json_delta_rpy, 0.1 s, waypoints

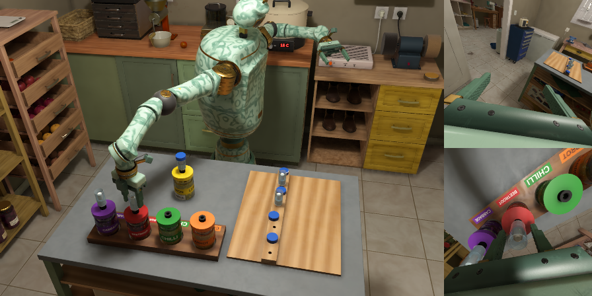R -25 -825 182, 0 0 -100, 99 -16 0, 52. L 433 375 266, 61 -72 -34, -76 -65 1, 110. Base. Camera 689 -1646 1125, -34 74 -58, 92 39 -3

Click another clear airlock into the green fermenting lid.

{"right": {"position": {"x": 1.6, "y": 1.5, "z": 31.4}, "rotation": {"roll": 0.0, "pitch": 0.3, "yaw": 0.1}}, "left": {"position": {"x": 0.0, "y": 0.4, "z": -0.3}}, "base": {"forward": 0.6, "left": 0.1, "turn_left": 0.0}}
